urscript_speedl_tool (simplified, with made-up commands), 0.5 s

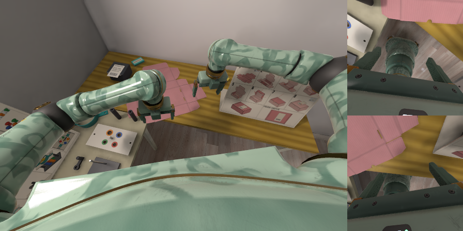R 160 450 366, 0 100 0, 99 0 13, 110. L -67 452 226, 0 100 0, 99 0 14, 110. Base. Head -8 62. Camera 1402, 0 88 47, 100 0 0

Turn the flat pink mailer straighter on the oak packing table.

right: speedl(in_tool([0.000, 0.000, 0.000, 0.00, 0.00, 0.00]), a=5)
right: rq_move(0)
left: speedl(in_tool([0.000, 0.000, 0.000, 0.00, 0.00, 0.00]), a=5)
left: rq_move(0)
set_base([0.083, 0.033, -0.145])
set_head([0.00, 0.00])
